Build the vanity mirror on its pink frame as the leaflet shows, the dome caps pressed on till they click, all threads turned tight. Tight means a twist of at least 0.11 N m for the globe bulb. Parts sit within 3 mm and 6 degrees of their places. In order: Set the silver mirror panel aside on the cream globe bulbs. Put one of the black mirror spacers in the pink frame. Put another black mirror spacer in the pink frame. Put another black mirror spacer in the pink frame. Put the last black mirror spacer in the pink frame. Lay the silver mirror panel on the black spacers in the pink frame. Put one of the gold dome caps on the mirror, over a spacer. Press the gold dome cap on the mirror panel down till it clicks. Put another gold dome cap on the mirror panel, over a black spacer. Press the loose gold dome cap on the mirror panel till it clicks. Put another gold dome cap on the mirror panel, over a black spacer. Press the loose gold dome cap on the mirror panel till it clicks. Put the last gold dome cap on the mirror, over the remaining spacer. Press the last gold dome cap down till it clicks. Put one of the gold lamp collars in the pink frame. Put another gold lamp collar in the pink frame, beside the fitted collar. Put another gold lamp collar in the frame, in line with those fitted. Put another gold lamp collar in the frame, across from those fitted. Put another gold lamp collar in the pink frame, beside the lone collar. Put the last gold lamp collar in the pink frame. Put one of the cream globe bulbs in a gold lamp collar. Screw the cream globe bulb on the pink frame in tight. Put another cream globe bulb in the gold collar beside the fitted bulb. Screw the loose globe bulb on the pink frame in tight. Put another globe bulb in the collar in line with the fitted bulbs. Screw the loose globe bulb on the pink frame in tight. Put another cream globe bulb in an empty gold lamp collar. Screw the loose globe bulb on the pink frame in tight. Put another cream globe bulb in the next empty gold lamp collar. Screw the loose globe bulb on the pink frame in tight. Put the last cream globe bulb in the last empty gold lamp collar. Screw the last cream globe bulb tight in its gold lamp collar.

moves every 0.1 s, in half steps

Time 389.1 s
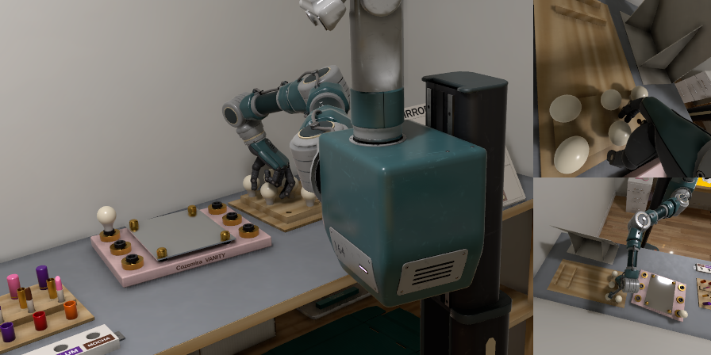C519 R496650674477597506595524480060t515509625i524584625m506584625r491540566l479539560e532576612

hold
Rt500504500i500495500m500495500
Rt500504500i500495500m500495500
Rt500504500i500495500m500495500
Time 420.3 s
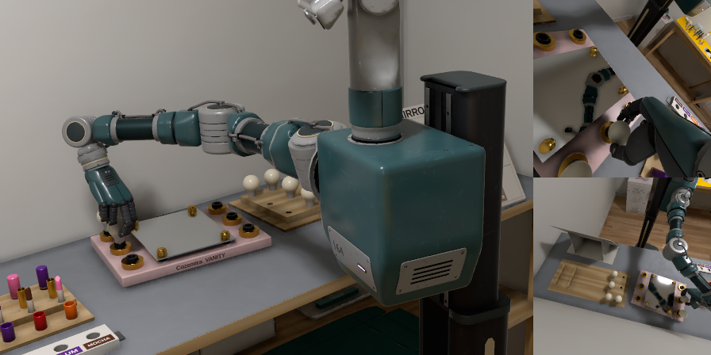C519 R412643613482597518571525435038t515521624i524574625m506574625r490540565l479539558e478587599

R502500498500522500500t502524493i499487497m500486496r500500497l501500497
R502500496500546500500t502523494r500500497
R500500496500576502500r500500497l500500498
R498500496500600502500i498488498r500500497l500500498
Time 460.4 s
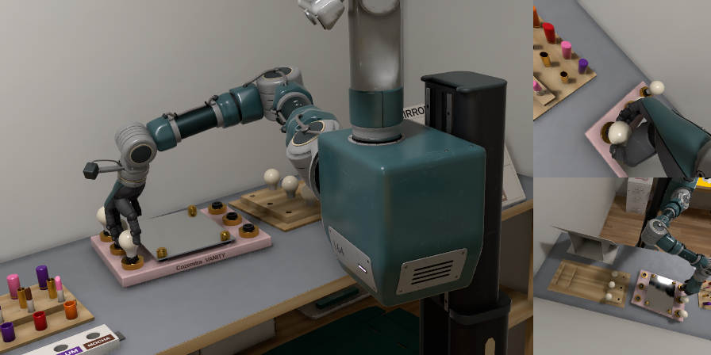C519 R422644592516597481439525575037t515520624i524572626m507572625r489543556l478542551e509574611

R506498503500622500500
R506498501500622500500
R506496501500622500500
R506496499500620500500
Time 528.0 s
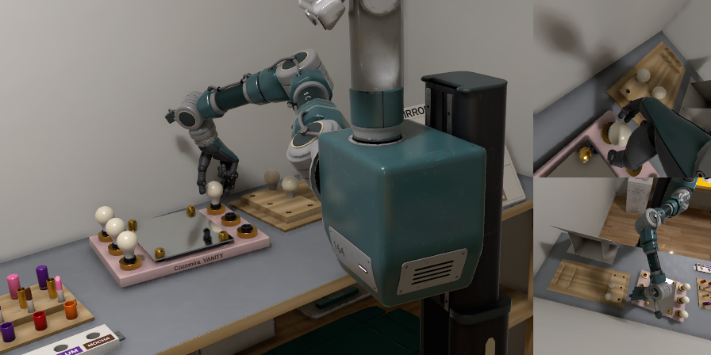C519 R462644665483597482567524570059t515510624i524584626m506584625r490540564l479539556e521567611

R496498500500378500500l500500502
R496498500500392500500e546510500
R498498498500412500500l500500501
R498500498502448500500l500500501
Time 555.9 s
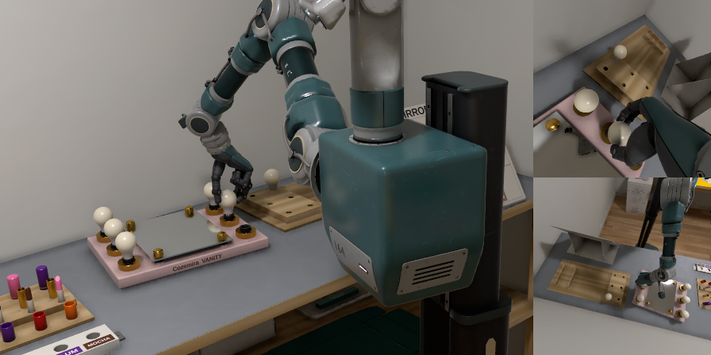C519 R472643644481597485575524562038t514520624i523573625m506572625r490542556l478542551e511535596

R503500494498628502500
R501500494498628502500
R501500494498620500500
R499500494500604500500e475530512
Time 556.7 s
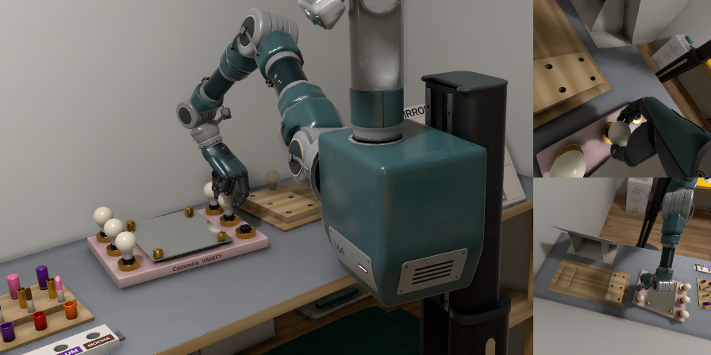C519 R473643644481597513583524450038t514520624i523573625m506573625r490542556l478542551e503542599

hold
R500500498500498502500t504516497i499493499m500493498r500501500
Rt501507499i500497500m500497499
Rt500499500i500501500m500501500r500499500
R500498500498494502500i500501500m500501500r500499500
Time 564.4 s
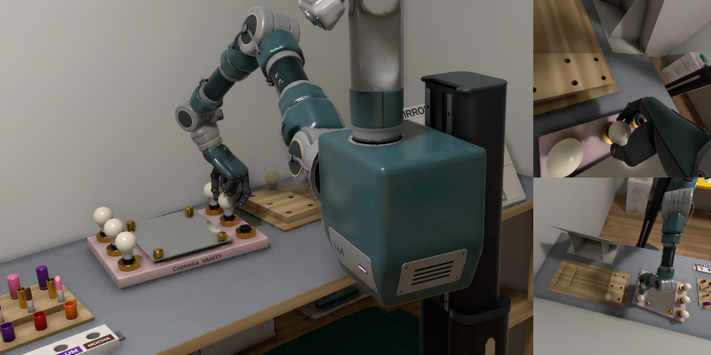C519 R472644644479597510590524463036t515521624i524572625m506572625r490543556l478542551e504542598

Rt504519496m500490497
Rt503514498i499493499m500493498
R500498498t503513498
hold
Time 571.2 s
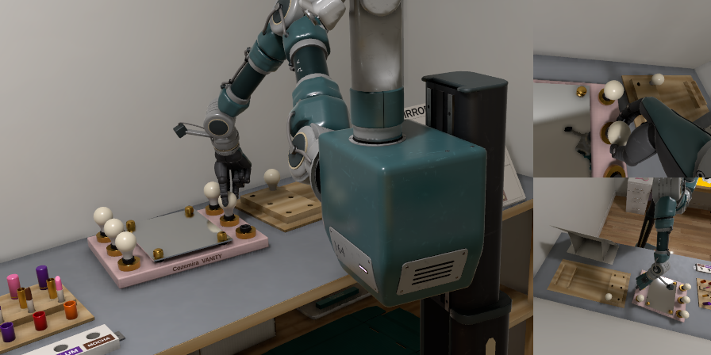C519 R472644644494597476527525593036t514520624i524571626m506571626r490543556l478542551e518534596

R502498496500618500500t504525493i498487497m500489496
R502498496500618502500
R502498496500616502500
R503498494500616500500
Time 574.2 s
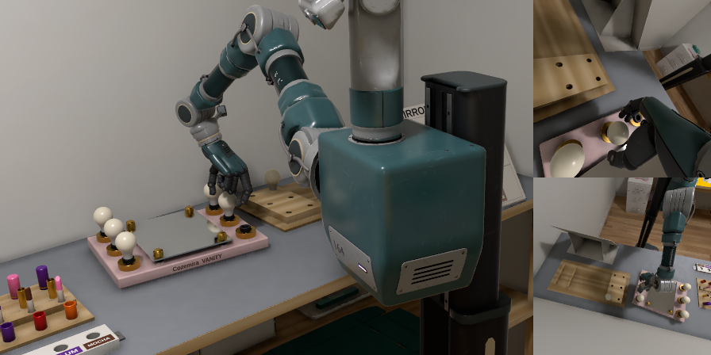C519 R472641644479597511588524459060t515509624i523585625m506585625r490540566l479539559e504541598

R506434505500494500500
R517438532500470502500
R532456565500440502500
R545476593500418500500
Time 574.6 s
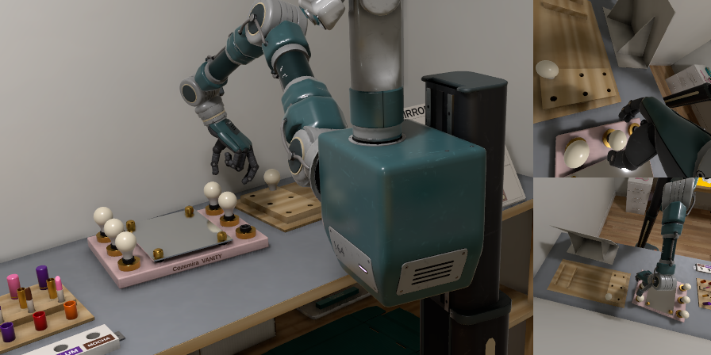C519 R475630651476597506594524478061t515509624i523585625m506585625r490540566l479539559e508537596

R548486605500408500500
R550492607500404500500
R550496607502402500500
R548500605504402498500e533546529
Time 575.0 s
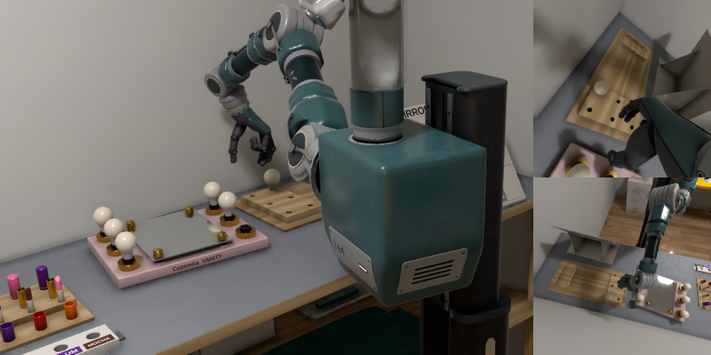C519 R485628672477597489588525540061t515509624i523585625m506585625r490540566l479539559e516542601

R548504605504402498500e535560534
R544508601502406500500e531574535
R541516594502412500500
R532526580502426500500
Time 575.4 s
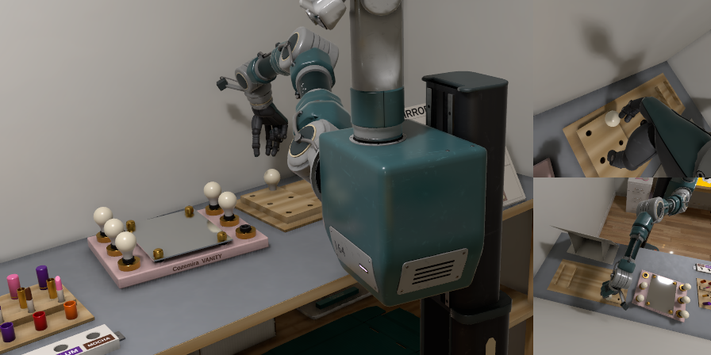C519 R494630692489597477546526585061t515509624i523585625m506585625r490540566l479539559e523555607

R526534561504442500500
R513538533504466500500
R503536510502486500500
R498524498502496498500
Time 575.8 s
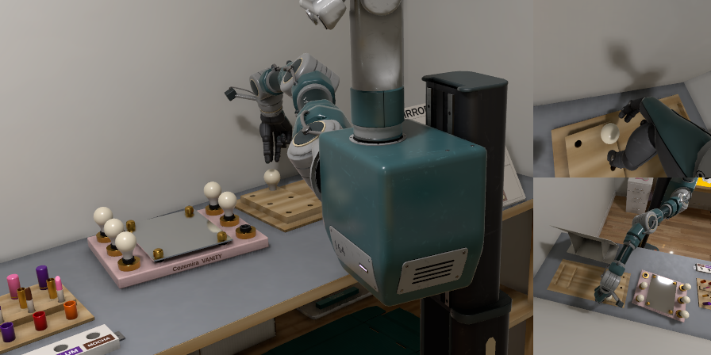C519 R498638702495597475520525595061t515509624i523585625m506585625r490540566l479539559e523569611

hold
hold
hold
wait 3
R499498490
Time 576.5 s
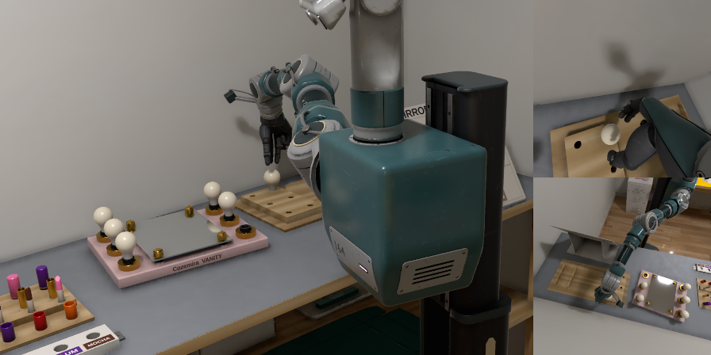C519 R498639702496597476520524595061t515509624i523585625m506585625r490540566l479539559e523570611

hold
hold
hold
R499518492
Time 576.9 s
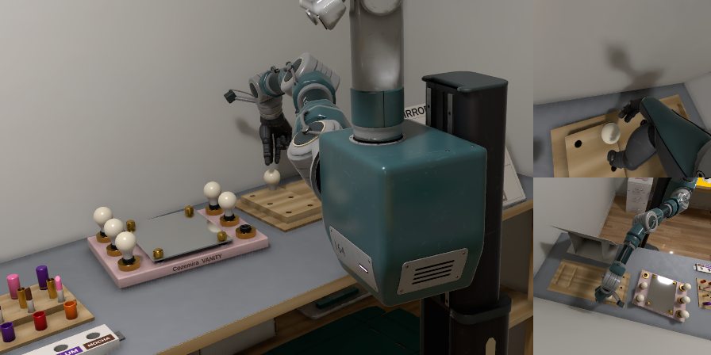C519 R498639701496597476520524595061t515509624i523585625m506585625r490540566l479539559e523569611

R499536492
R499546492
R499544494
R501534494
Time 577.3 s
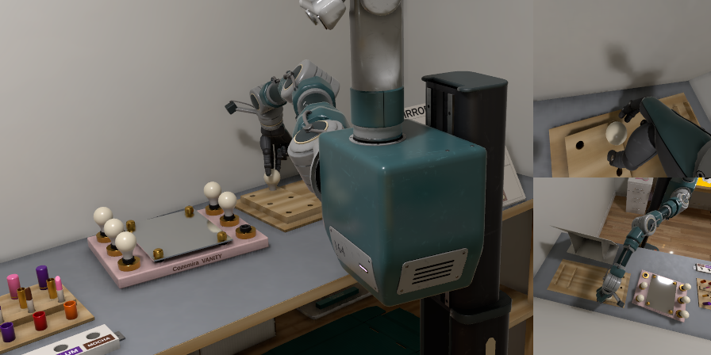C519 R498646701495597476520524595061t515509624i523585625m506585625r490540566l479539559e523573612

R501520494
R501508494500500500500
hold
hold
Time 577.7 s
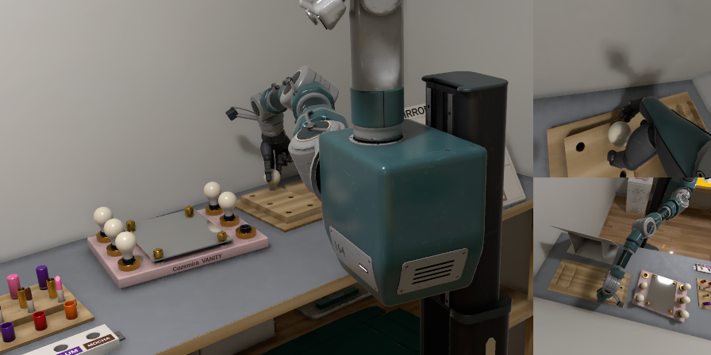C519 R498650701495597476520525595061t515509624i523585625m506585625r490540566l479539559e523576612

hold
hold
hold
R501496492
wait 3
Rt500504500i500497500m500497500
Rt500506500i500495500m500495500
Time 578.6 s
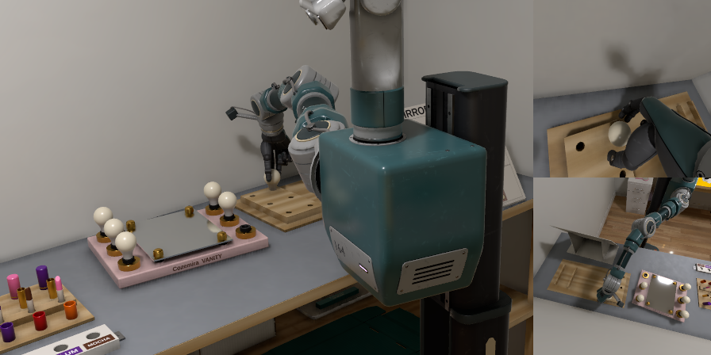C519 R498650701495597476520525595059t515510624i523584625m506584625r490540566l479539559e523576612

Ri500495500
Rt500505500i500495500m500495500
Rt500504500i500495500m500495500
Ri500495500m500495500
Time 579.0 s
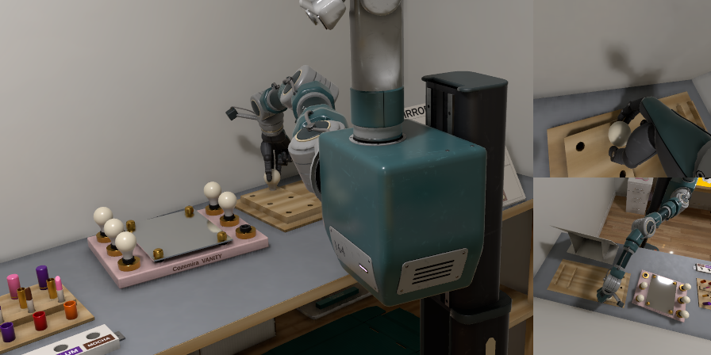C519 R498650701495597476520525595048t515516624i523578625m506579625r490540566l479539559e523576612

Rt500504500i500496500m500496500
Ri500496500m500496500
Rt500504500i500496500m500496500
Rt500499500i500496500m500501500
Ri500496500m500501500
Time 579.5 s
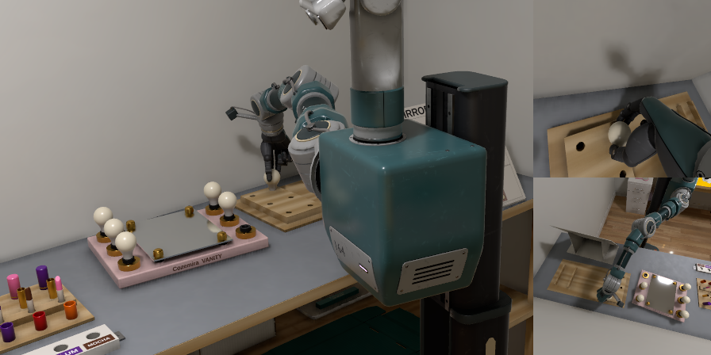C519 R498650701495597476520525595040t515518624i523572625m506574625r490540566l479539559e523576612

Rt500505500i500499500m500497500r500500499
Rt501512499i500498500m500494499r500500497l500500498
Rt501517497i500496499m500492498
R501496492t501513498m500494498r500500497l501500497
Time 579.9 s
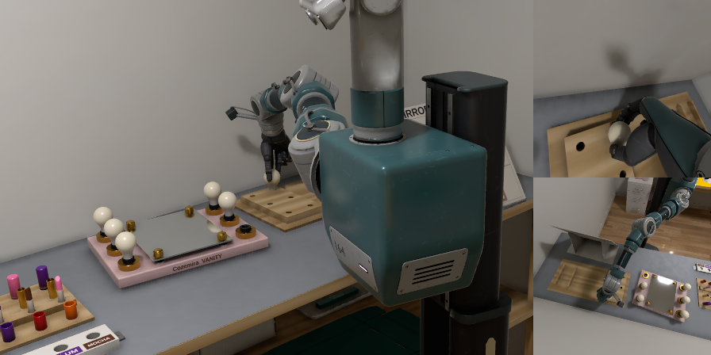C519 R498650701495597476520525595038t515520624i524572626m506573625r490540564l479539558e523576612

R501484494t501513498i499493499m500492498r500500497
R501468494r500500497l501501498
R501450494t501514498r500500497l500500498
R501436492
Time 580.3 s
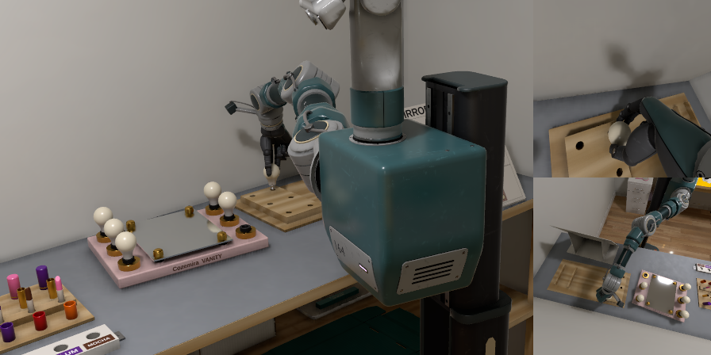C519 R498646701495597476520525595037t515520625i524571626m506573625r490540561l479540555e523573612

R503424492t501515497r500501497l500500498
R501420492i499493498m500492498l500501498e491470493
R501426492r500501497l500501498
R499440494t501515497l500501498
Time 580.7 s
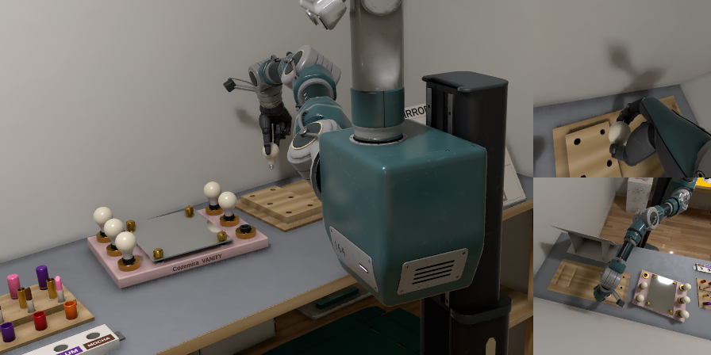C519 R498630701496597476520524595037t515520625i524571625m506573625r490541558l478541553e524564610

R499466494
Rr500501499l500501499
hold
hold
Rr499501499
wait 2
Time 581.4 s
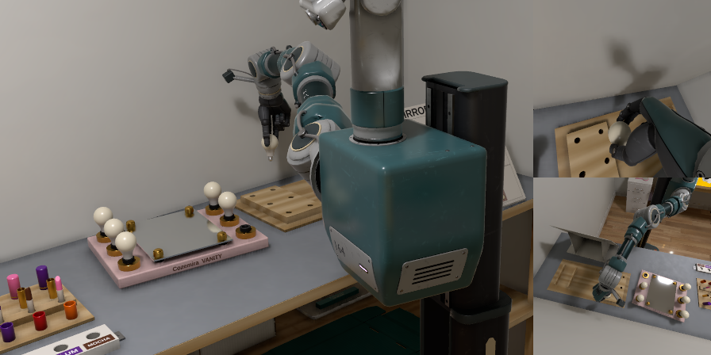C519 R498625701495597476520525595037t515520625i524571625m506573625r490543556l478542551e524563610

hold
hold
R501500494e503526506
Re511538509
Re509540511
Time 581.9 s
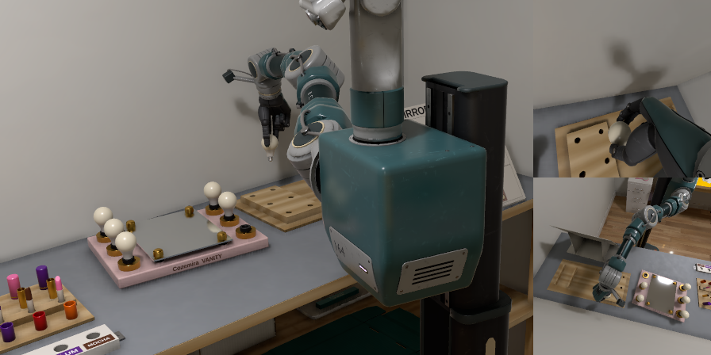C519 R498626701495597476520524595037t515520625i524571625m506573625r490543556l478542551e526566610

R503500494e505540511
Re503540508
Re499542508
R499502494e493540507
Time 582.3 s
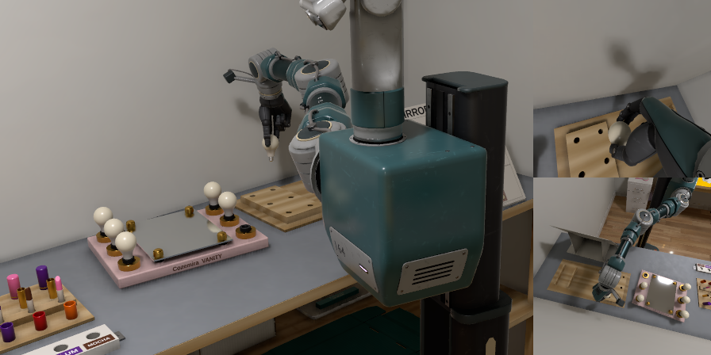C519 R498625701495597476520524595037t515520625i524571625m506573625r490543556l478542551e529572611

R499502494498500500500e486540503
Re482538502
R499500492e483538504
R501500492e486540503
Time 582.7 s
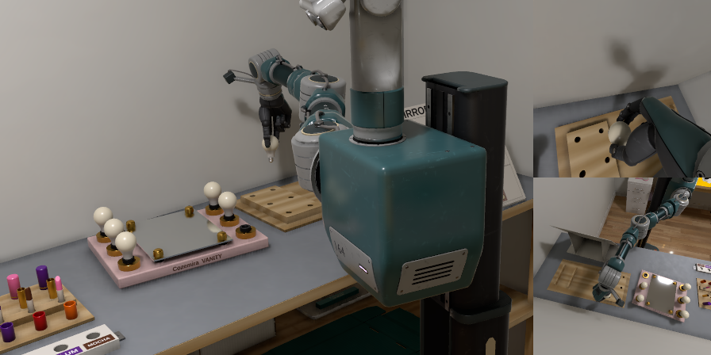C519 R498625701495597476520525595037t515520625i524571625m506573625r490543556l478542551e529579612

Re482538502
R499502494
hold
hold
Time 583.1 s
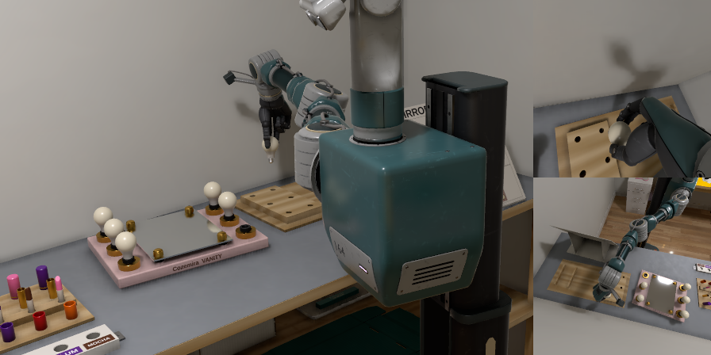C519 R498626701495597476520525595037t515520625i524571625m506573625r490543556l478542551e529584612

hold
R499488488502490500500
R496480480502478500500
R493476465502458500500
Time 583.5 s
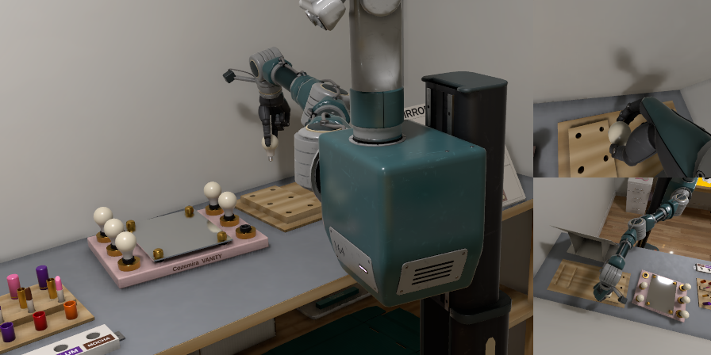C519 R498624700497597476513524596037t515520625i524571625m506573625r490543556l478542551e532584612

R488480455502442500500
R485484444500424500500
R482486434500410500500
R479488426500398500500
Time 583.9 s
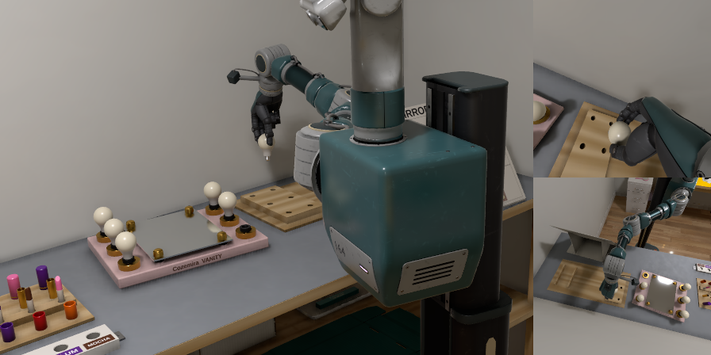C519 R496621689509597478466524591037t515520625i524571625m506573625r490543556l478542551e544588610

R480492420500390500500
R480494420498388500500
R480496418498388500500
R480496418498388500500
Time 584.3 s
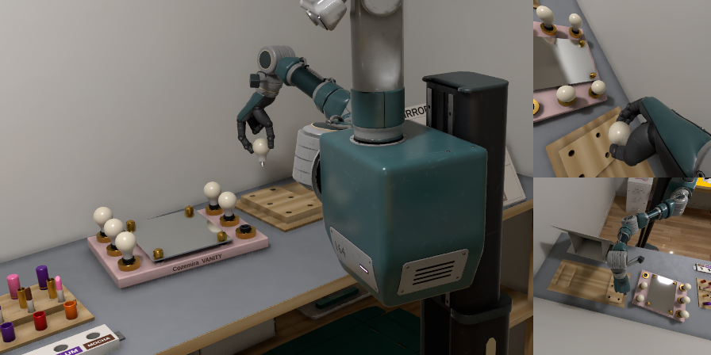C519 R492620672524597493409525533037t515520625i524571625m506573625r490543556l478542551e549593608

R482498418498386500500
R482498418498386500500
R482500418498388500500e492490503
R484500418498388500500e504460502
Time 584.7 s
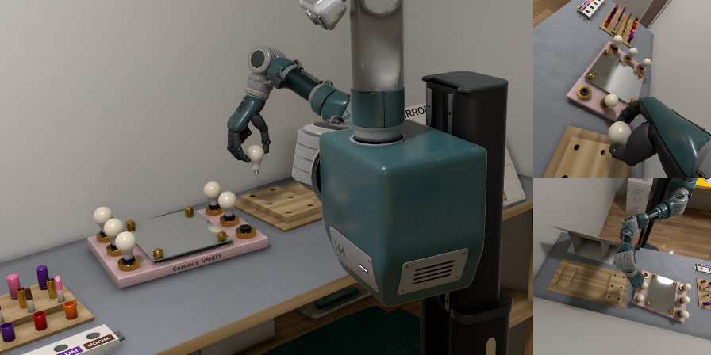C519 R489620657523597513413526459037t515520625i524571625m506573625r490543556l478542551e549594608

R486502418498388500500e508438503
R488504418498388500500
R486506420498388498500
R483512422498388498500e494412497
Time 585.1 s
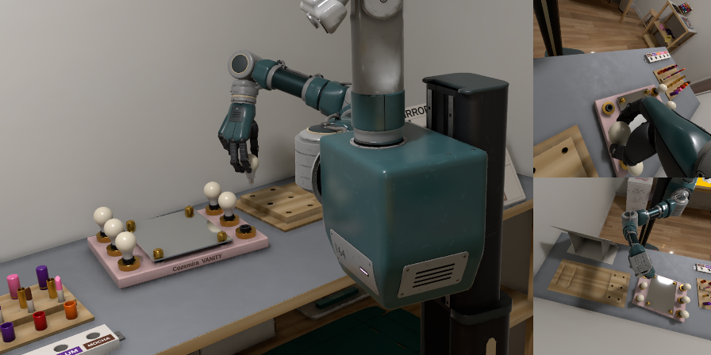C519 R486621642508596525468527409037t515520625i524571625m506573625r490543556l478542551e550587608

R485518422498390498500e492382495
R491524425498396498500e488410495
R488534433498402500500e480454498
R489544449498422500500e480476502
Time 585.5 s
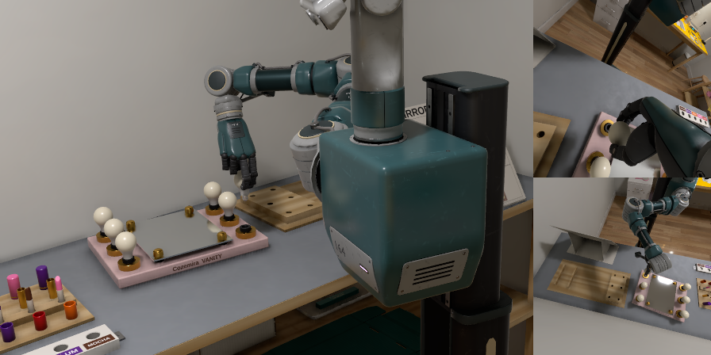C519 R483627628491597524536526410037t515520625i524571625m506573625r490543556l478542551e549569607

R494552461498444500500
R496548478500470500500
R499538490500488500500
R500522496
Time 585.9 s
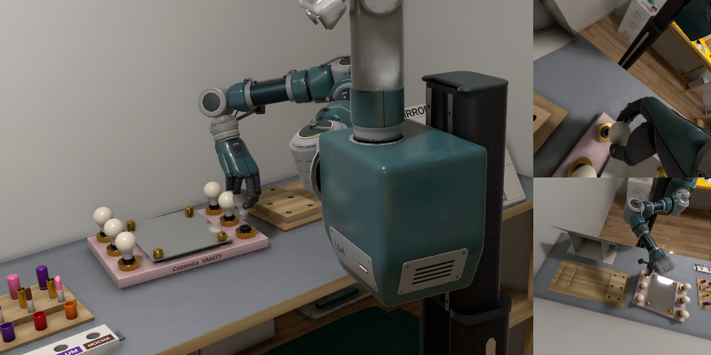C519 R482636624487597521553525419037t515520625i524571625m506573625r490543556l478542551e548569608

R500508498
hold
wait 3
R498498500
R498498502
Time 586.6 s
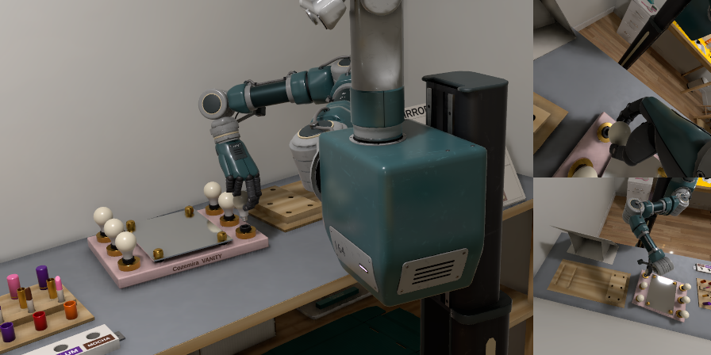C519 R482637624487597521553525419037t515520625i524571625m506573625r490543556l478542551e547569608

hold
hold
hold
R502508496
R503518494
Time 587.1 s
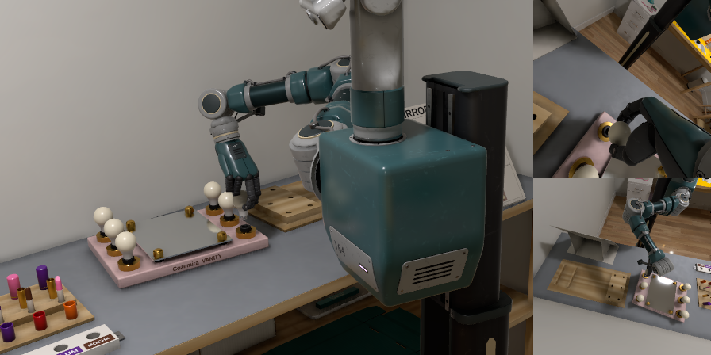C519 R482637624487597521553525419037t515520625i524571625m506573625r490543556l478542551e547569608

R502524496
R500522498
R498516498
R498510496
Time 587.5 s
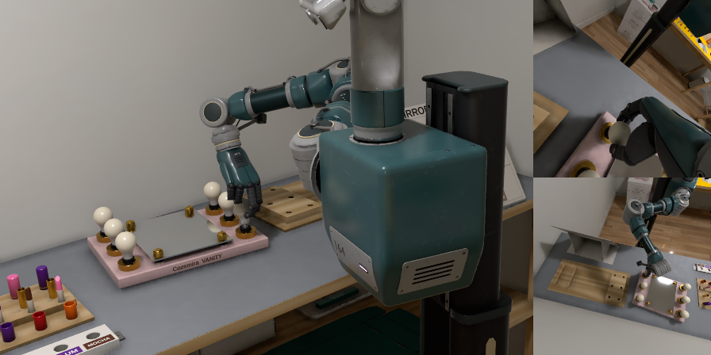C519 R483641624487597521553525419037t515520625i524571625m506573625r490543556l478542551e547570608

hold
hold
hold
R498502498500522500500t501520495i499492498m499490497
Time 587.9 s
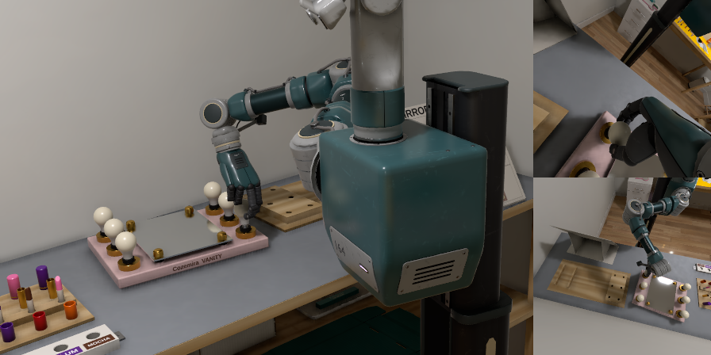C519 R483642624487597522552525418037t515520625i524571625m506573625r490543556l478542551e547571608

R498502498500548500500t501521495m499489497
R496502498500580500500t501522495i499491499
R496502496500604500500t501521495
R494502497500620500500
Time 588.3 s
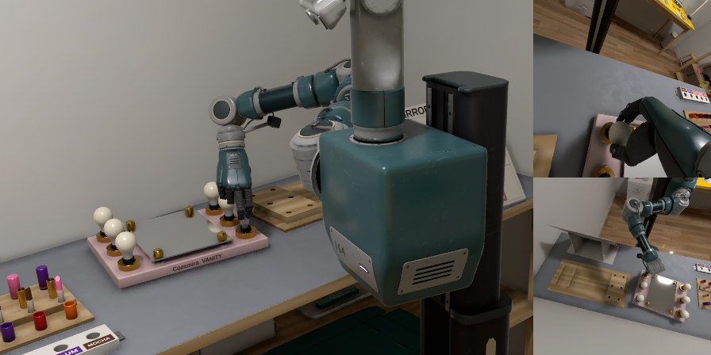C519 R483642624501597525498525403036t515520624i524570626m506573625r490543556l478542551e550570607

R494502499500622500500
R496502500500622502500
R496502502500622502500
R498502502500624500500
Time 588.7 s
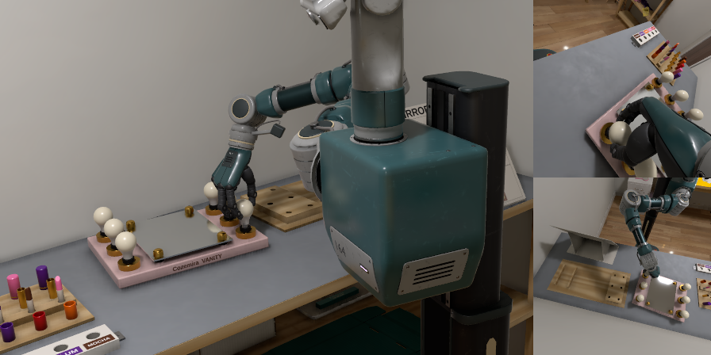C519 R482642624520597516426525437036t515520624i524571626m506573625r490543556l478542551e559567603

R498502504500622500500
R500502504502622500500e505420470
R502502504502620500500
R502502504500612500500e449386469
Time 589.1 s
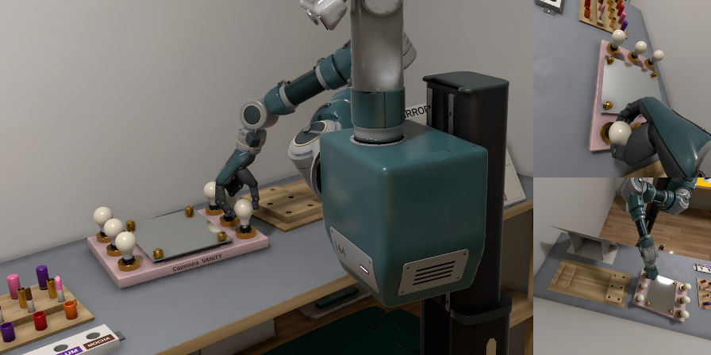C519 R482642624525597496404525512036t515521624i524571626m506573626r490543556l478542551e560552597

R502502502500602500500
R504502502502592500500
R504502500502584500500
R504502500500568500500
